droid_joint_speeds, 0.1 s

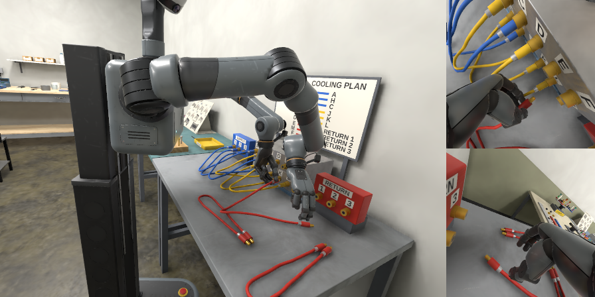R joints 103 23 -124 70 -77 85 -30, 542 -106 892, 0 -6 -100, -4 -100 6, 48, tips 17 14 124, 26 78 125, 6 79 125, -13 40 67. L joints 76 63 -89 105 -93 60 0, 500 85 908, 38 -60 -70, 38 -59 71, 9, tips 17 -37 122, 25 -64 124, 6 -60 125, -13 -42 57. Torso joints 686. Base. Camera 226 -708 1279, 7 95 -30, 100 -5 8

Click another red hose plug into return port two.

[-0.16, -0.13, 0.03, -0.32, 0.08, 0.00, 0.11, 0.70, 0.000, 0.051, 0.000, 0.000, -0.041, 0.000, 0.000, -0.041, 0.000, 0.000, 0.000, 0.000, -0.01, 0.05, 0.01, 0.00, 0.02, 0.00, -0.05, 1.00, 0.000, 0.000, 0.000, 0.000, 0.000, 0.000, 0.000, 0.000, 0.000, 0.000, 0.000, 0.000, 0.000, 0.000, 0.000, 0.00]
